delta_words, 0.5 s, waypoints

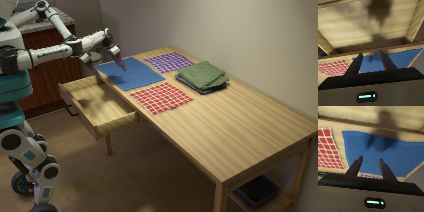R -256 870 1888, 32 93 20, -53 0 85, 64. L -407 870 1794, 37 90 23, -54 0 84, 64. Base. Camera 1771, -1 53 85, 100 2 0

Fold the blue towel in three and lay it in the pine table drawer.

R right 0 tipaway 0 L down 1 tipaway 0 B630500498
